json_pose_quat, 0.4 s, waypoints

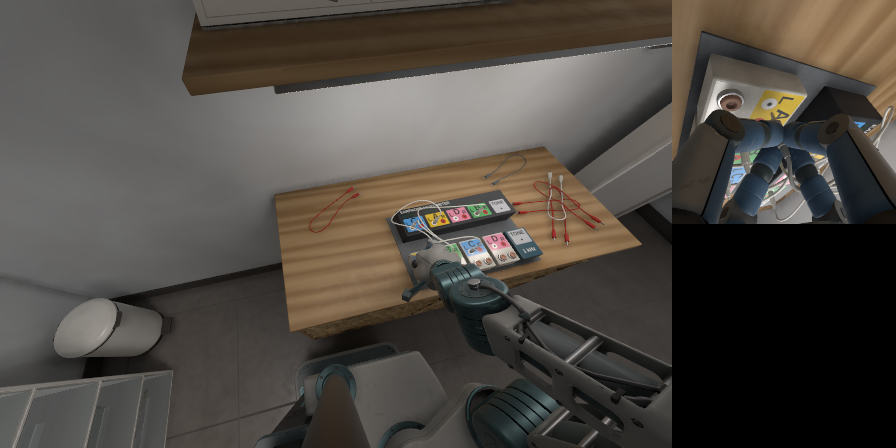R 257 404 93, 28 48 -83, 23 81 54, 5, tips 0 -12 156, 10 0 157, 0 12 157, -13 0 159. Base. Head 78 60. Camera -46 228 698, 10 49 -87, 98 -21 0
{"arm": {"position": [0.257, 0.404, 0.093], "rotation": [0.104, 0.154, 0.945, 0.271], "gripper": 0.005, "thumb": [0.000, -0.012, 0.156], "index": [0.010, 0.000, 0.157], "middle": [0.000, 0.012, 0.157], "ring": [-0.013, 0.000, 0.159]}, "base": [0.000, 0.000, 0.000], "head": [1.363, 1.048]}

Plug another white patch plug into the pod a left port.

{"arm": {"position": [0.258, 0.405, 0.089], "rotation": [0.104, 0.154, 0.942, 0.279], "gripper": 0.000, "thumb": [0.000, 0.017, 0.135], "index": [-0.032, 0.000, 0.119], "middle": [0.000, -0.031, 0.119], "ring": [0.034, 0.000, 0.117]}}
